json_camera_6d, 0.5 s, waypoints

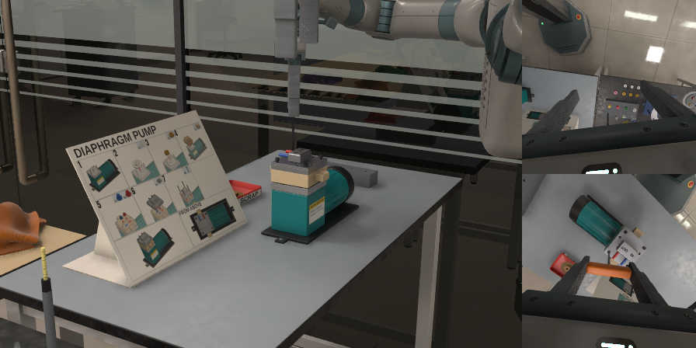R 75 -155 1696, 0 96 30, -2 30 -96, 79. L 46 -164 895, 0 95 30, -25 29 -93, 128. Base. Camera 640, 0 -96 -30
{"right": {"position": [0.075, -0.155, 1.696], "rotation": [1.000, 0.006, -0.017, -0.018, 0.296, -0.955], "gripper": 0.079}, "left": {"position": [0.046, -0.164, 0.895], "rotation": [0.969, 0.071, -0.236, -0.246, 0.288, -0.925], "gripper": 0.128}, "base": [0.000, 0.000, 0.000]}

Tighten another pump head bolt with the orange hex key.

{"right": {"position": [0.076, -0.149, 1.697], "rotation": [0.989, -0.038, 0.146, 0.151, 0.293, -0.944], "gripper": 0.069}, "left": {"position": [0.046, -0.164, 0.895], "rotation": [0.969, 0.071, -0.236, -0.246, 0.287, -0.926], "gripper": 0.128}, "base": [0.000, 0.000, 0.000]}
